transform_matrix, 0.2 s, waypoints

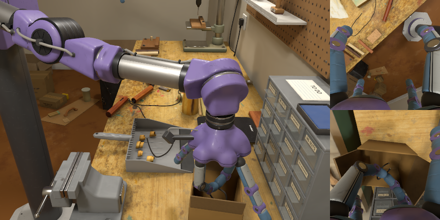R 733 -601 911, 5 -2 -100, 78 63 3, 0, tips 0 -7 164, 132 0 168, 0 9 164, -132 0 169. L 444 406 1199, 0 0 -100, 0 -100 0, 195, tips 0 110 179, 110 0 179, 0 -110 179, -110 0 179. Camera 589 -1101 1411, 3 87 -50, 100 -3 1
right matrix: -0.630 0.775 0.051 0.733 0.775 0.631 -0.020 -0.601 -0.048 0.027 -0.998 0.911; gripper: 0.000; thumb: 0.000 -0.007 0.164; index: 0.132 0.000 0.168; middle: 0.000 0.009 0.164; ring: -0.132 0.000 0.169
left matrix: 1.000 0.000 0.000 0.444 0.000 -1.000 0.000 0.406 0.000 0.000 -1.000 1.199; gripper: 0.195; thumb: 0.000 0.110 0.179; index: 0.110 0.000 0.179; middle: 0.000 -0.110 0.179; ring: -0.110 0.000 0.179

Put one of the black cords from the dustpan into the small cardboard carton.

right matrix: -0.630 0.775 0.051 0.732 0.775 0.631 -0.023 -0.601 -0.050 0.025 -0.998 0.907; thumb: 0.000 -0.003 0.161; middle: 0.000 0.003 0.160; ring: -0.138 0.000 0.164
